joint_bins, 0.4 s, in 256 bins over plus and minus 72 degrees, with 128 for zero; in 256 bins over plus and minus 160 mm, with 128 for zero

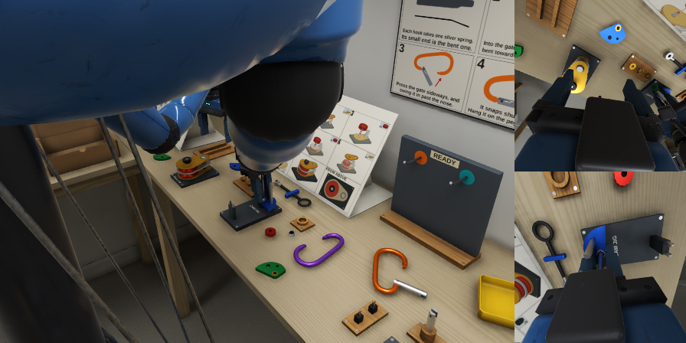R joints -40 49 36 -5 -93 150, 530 144 44, -6 -16 -99, -94 34 0, 23. L joints 17 38 75 0 -113 -17, 614 379 145, 0 0 -100, 0 -100 0, 94. Torso joints 761. Base. Camera -217 -415 652, 69 53 -49, 59 -81 -4

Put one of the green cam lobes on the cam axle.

128 126 136 128 121 127 61 128 128 128 128 128 128 255 128 128 128 128
